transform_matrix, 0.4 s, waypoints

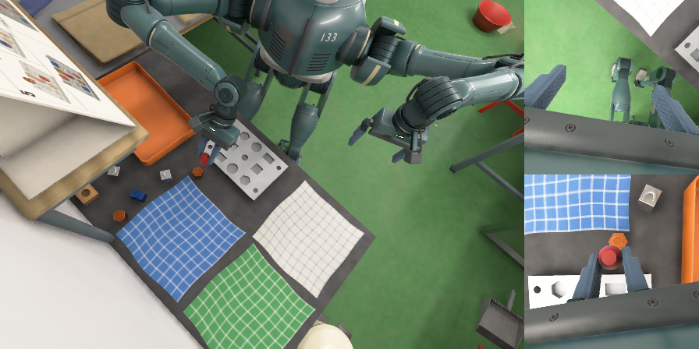R 486 -134 100, 48 -12 -87, -25 -97 0, 27. L 356 270 238, 0 0 -100, 0 -100 0, 110. Base. Camera 769 12 800, -39 2 -92, -33 93 16
right matrix: 0.839 -0.247 0.484 0.486 -0.215 -0.969 -0.123 -0.134 0.500 -0.001 -0.866 0.100; gripper: 0.027
left matrix: 1.000 0.000 0.000 0.356 0.000 -1.000 0.000 0.270 0.000 0.000 -1.000 0.238; gripper: 0.110
base: 0.000 0.000 0.000

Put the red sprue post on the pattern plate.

right matrix: 0.855 -0.171 0.489 0.434 -0.151 -0.985 -0.081 -0.066 0.496 -0.005 -0.868 0.093; gripper: 0.021
left matrix: 1.000 0.000 0.000 0.356 0.000 -1.000 0.000 0.270 0.000 0.000 -1.000 0.237
